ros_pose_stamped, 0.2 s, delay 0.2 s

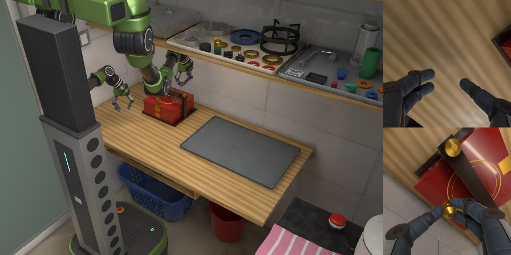R 649 -16 192, -3 19 -98, -82 56 13, 9, tips 0 -13 144, 12 13 146, -12 14 146. L 364 198 94, 0 0 -100, 67 -74 0, 38, tips 0 28 146, 12 -27 146, -12 -27 147. Base. Camera -796 -1097 1183, 66 47 -59, 57 -82 -1
right_pose: {position: {x: 0.6485, y: -0.0158, z: 0.1919}, orientation: {x: -0.459, y: 0.883, z: 0.090, w: 0.031}}
right_gripper: {position: 0.0093}
right_thumb: {thumb_x: 0.0000, thumb_y: -0.0129, thumb_z: 0.1439}
right_index: {index_x: 0.0115, index_y: 0.0130, index_z: 0.1460}
right_middle: {middle_x: -0.0115, middle_y: 0.0140, middle_z: 0.1460}
left_pose: {position: {x: 0.3638, y: 0.1977, z: 0.0938}, orientation: {x: -0.933, y: -0.359, z: 0.001, w: 0.001}}
left_gripper: {position: 0.0375}
left_thumb: {thumb_x: 0.0000, thumb_y: 0.0277, thumb_z: 0.1459}
left_index: {index_x: 0.0115, index_y: -0.0269, index_z: 0.1464}
left_middle: {middle_x: -0.0115, middle_y: -0.0269, middle_z: 0.1469}
base: {forward: 0.0000, left: 0.0000, turn_left: 0.000}

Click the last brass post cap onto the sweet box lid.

right_pose: {position: {x: 0.6105, y: 0.1113, z: 0.2032}, orientation: {x: -0.488, y: 0.868, z: 0.092, w: 0.028}}
right_gripper: {position: 0.0000}
right_thumb: {thumb_x: 0.0000, thumb_y: 0.0088, thumb_z: 0.1332}
right_index: {index_x: 0.0115, index_y: -0.0065, index_z: 0.1372}
right_middle: {middle_x: -0.0115, middle_y: -0.0064, middle_z: 0.1365}
left_pose: {position: {x: 0.3636, y: 0.1979, z: 0.0938}, orientation: {x: -0.933, y: -0.359, z: 0.001, w: 0.001}}
left_gripper: {position: 0.0374}
left_thumb: {thumb_x: 0.0000, thumb_y: 0.0283, thumb_z: 0.1457}
left_index: {index_x: 0.0115, index_y: -0.0267, index_z: 0.1463}
left_middle: {middle_x: -0.0115, middle_y: -0.0266, middle_z: 0.1469}
